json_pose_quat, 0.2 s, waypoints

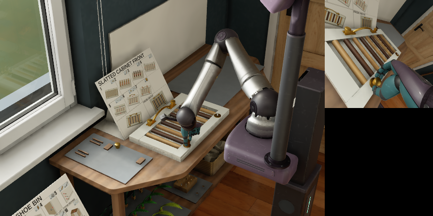R 420 -43 56, 0 0 -100, 34 -94 0, 24, tips 15 26 124, 23 64 125, 7 66 125, -10 43 56, -22 42 51. Base. Camera -480 1453 1382, 47 -69 -55, -83 -56 -1
{"arm": {"position": [0.420, -0.043, 0.056], "rotation": [0.001, 0.985, 0.174, 0.000], "gripper": 0.024, "thumb": [0.015, 0.026, 0.124], "index": [0.023, 0.064, 0.125], "middle": [0.007, 0.066, 0.125], "ring": [-0.010, 0.043, 0.056], "little": [-0.022, 0.042, 0.051]}, "base": [0.000, 0.000, 0.000]}

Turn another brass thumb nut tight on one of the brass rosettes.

{"arm": {"position": [0.420, -0.042, 0.056], "rotation": [0.001, 0.883, 0.470, -0.001], "gripper": 0.026, "index": [0.023, 0.067, 0.125], "middle": [0.007, 0.068, 0.125], "ring": [-0.010, 0.042, 0.058], "little": [-0.021, 0.041, 0.052]}}
